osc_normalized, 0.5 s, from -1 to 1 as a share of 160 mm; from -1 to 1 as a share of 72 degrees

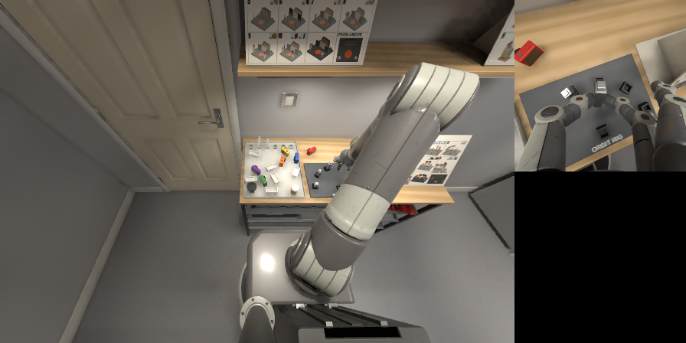R 562 -337 124, 37 -24 -90, -40 -91 8, 12, tips 0 -20 175, 30 95 176, 0 15 177, -30 94 176. Base. Camera 11 156 896, 55 -1 -84, -1 -100 0

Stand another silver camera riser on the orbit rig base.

[-0.056, -0.054, 0.005, -0.037, -0.068, -0.102, 1.00, 0.000, 0.000, 0.000, 0.000, 0.000, 0.000, 0.000, 0.000, 0.000, 0.000, 0.000, 0.000, 0.000, 0.000, 0.000]
